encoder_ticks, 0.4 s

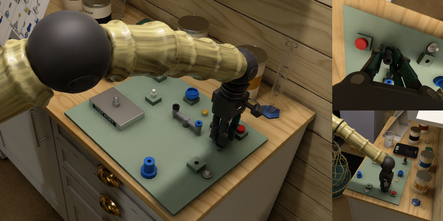R joints 131 35 6 72 -31 -60 -90, 844 -580 49, 0 1 -100, -99 13 0, 23. Torso joints 593. Camera 123 -903 827, 60 43 -68, 63 -77 6
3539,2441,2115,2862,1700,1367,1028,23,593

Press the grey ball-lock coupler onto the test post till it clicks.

3549,2439,2114,2862,1701,1358,1028,11,593
